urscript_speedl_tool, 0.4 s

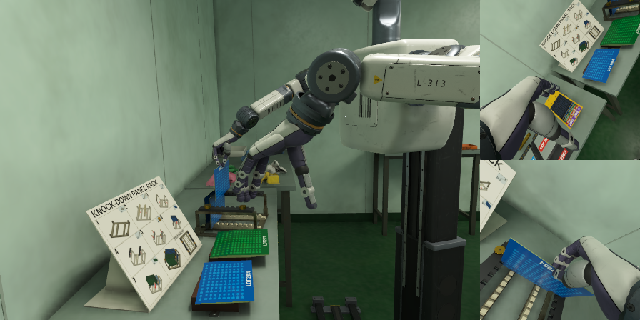R -87 249 1431, -5 100 3, -98 -5 19, 0, tips 15 42 124, 24 54 125, 7 53 125, -10 43 56, -22 42 51. L 59 161 573, 0 100 0, 81 0 -58, 96, tips 15 12 123, 21 -106 124, 4 -106 125, -13 -107 122, -28 -104 102. Base. Camera 1336, -1 16 99, 100 5 0

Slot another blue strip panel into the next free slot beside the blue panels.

speedl(in_tool([0.005, 0.010, 0.018, 0.02, -0.06, 0.00]), a=5) # right
rq_move(255) # right
set_thumb([0.000, 0.000, 0.000]) # right
set_index([0.000, 0.000, 0.000]) # right
set_middle([0.000, 0.000, 0.000]) # right
set_ring([0.000, 0.000, 0.000]) # right
set_little([0.000, 0.000, 0.000]) # right
speedl(in_tool([0.000, 0.000, 0.000, 0.00, 0.00, 0.00]), a=5) # left
rq_move(0) # left
set_thumb([0.000, 0.000, 0.000]) # left
set_index([0.000, 0.000, 0.000]) # left
set_middle([0.000, 0.000, 0.000]) # left
set_ring([0.000, 0.000, 0.000]) # left
set_little([0.000, 0.000, 0.000]) # left
set_base([0.000, 0.000, 0.000])
